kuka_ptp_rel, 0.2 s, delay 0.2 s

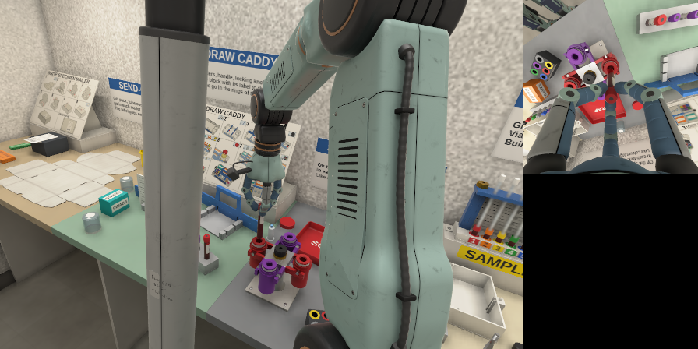R joints -42 13 109 -5 54 10, 331 289 1081, 1 0 -100, 83 56 0, 13, tips 0 -14 146, 13 7 146, -12 7 146. Torso joints 311. Base. Camera -225 36 1474, 81 38 -44, 46 -88 8

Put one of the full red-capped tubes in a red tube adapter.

PTP_REL {A1 0.22, A2 0.19, A3 0.59, A4 0.21, A5 -0.96, A6 -0.30}
GRIP(0.4)
